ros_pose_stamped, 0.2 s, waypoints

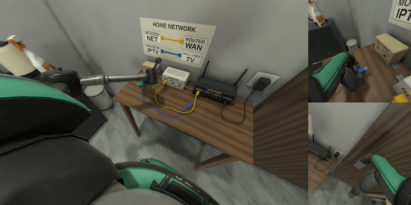R 458 -382 518, 0 1 -100, 100 0 0, 96, tips 15 -12 123, 21 106 124, 4 106 125, -13 107 122, -28 104 102. L 534 345 45, 45 0 -89, -1 -100 0, 4, tips 18 -32 107, 18 -59 109, 6 -44 66, -10 -40 59, -21 -40 53. Base. Head 29 48. Camera 108 37 521, 51 32 -80, 48 -88 -4
right_pose: {position: {x: 0.4576, y: -0.3816, z: 0.5177}, orientation: {x: -0.706, y: -0.708, z: -0.002, w: 0.002}}
right_gripper: {position: 0.0960}
right_thumb: {thumb_x: 0.0149, thumb_y: -0.0120, thumb_z: 0.1231}
right_index: {index_x: 0.0211, index_y: 0.1056, index_z: 0.1242}
right_middle: {middle_x: 0.0039, middle_y: 0.1063, middle_z: 0.1253}
right_ring: {ring_x: -0.0125, ring_y: 0.1067, ring_z: 0.1216}
right_little: {little_x: -0.0282, little_y: 0.1044, little_z: 0.1022}
left_pose: {position: {x: 0.5336, y: 0.3446, z: 0.0447}, orientation: {x: 0.973, y: -0.004, z: 0.231, w: 0.001}}
left_gripper: {position: 0.0041}
left_thumb: {thumb_x: 0.0183, thumb_y: -0.0322, thumb_z: 0.1068}
left_index: {index_x: 0.0181, index_y: -0.0587, index_z: 0.1090}
left_middle: {middle_x: 0.0060, middle_y: -0.0439, middle_z: 0.0660}
left_ring: {ring_x: -0.0095, ring_y: -0.0401, ring_z: 0.0586}
left_little: {little_x: -0.0213, little_y: -0.0402, little_z: 0.0533}
base: {forward: 0.0000, left: 0.0000, turn_left: 0.000}
head: {pan: 0.501, tilt: 0.846}

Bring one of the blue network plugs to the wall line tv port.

right_pose: {position: {x: 0.4576, y: -0.3814, z: 0.5176}, orientation: {x: -0.707, y: -0.707, z: 0.000, w: 0.000}}
left_pose: {position: {x: 0.5728, y: 0.4124, z: 0.0428}, orientation: {x: 0.972, y: -0.007, z: 0.233, w: 0.000}}
left_gripper: {position: 0.0000}
left_thumb: {thumb_x: 0.0182, thumb_y: -0.0356, thumb_z: 0.1050}
left_index: {index_x: 0.0192, index_y: -0.0521, index_z: 0.1049}
left_middle: {middle_x: 0.0060, middle_y: -0.0449, middle_z: 0.0623}
left_ring: {ring_x: -0.0096, ring_y: -0.0409, ring_z: 0.0569}
left_little: {little_x: -0.0213, little_y: -0.0412, little_z: 0.0513}
base: {forward: 0.0002, left: 0.0000, turn_left: 0.000}
